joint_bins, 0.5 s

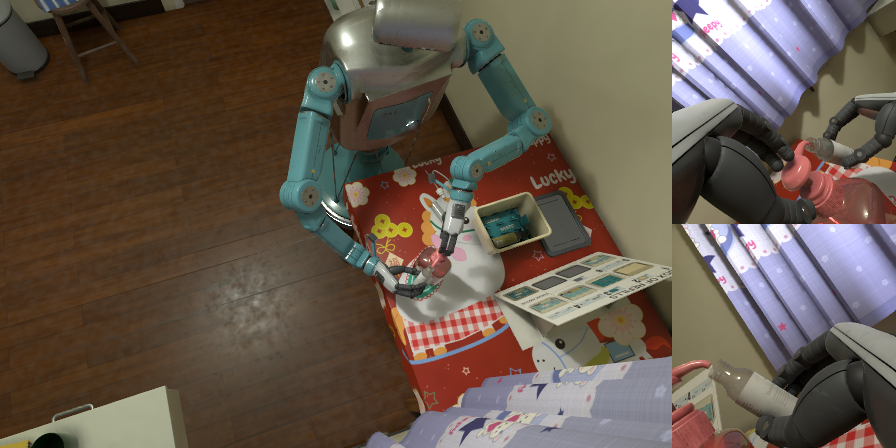R joints 81 36 -122 72 -84 -57 -115, 646 -148 825, 38 93 -5, 88 -34 32, 25, tips 15 26 124, 21 65 126, 4 66 125. L joints 84 17 -77 101 29 -63 55, 585 -64 911, 29 -19 -94, -80 50 -34, 41, tips 15 -19 124, 21 -75 125, 5 -75 125. Torso joints 209. Base. Camera 834 -537 2061, -34 17 -93, 39 92 3

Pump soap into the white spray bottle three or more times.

128 128 128 128 128 128 128 27 128 128 128 128 128 128 128 128 128 128 128 128 128 128 128 128 108 128 128 128 128 128 128 128 128 128 128 128 128 128
